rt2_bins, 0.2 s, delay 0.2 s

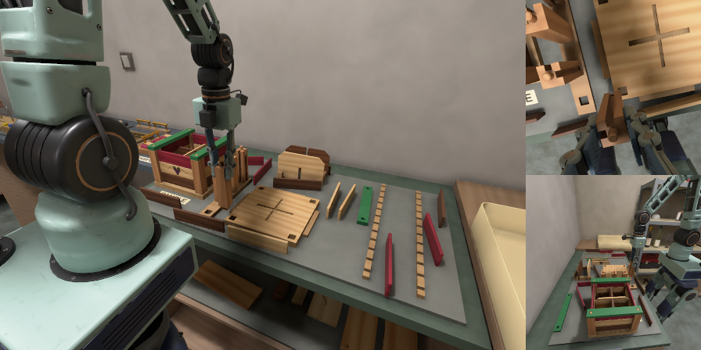R 359 20 180, 0 1 -100, 4 -100 -1, 28. Base. Camera -140 -348 496, 78 40 -48, 45 -90 -1

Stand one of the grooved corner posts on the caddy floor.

0 128 88 128 128 127 126 221 128 128 128
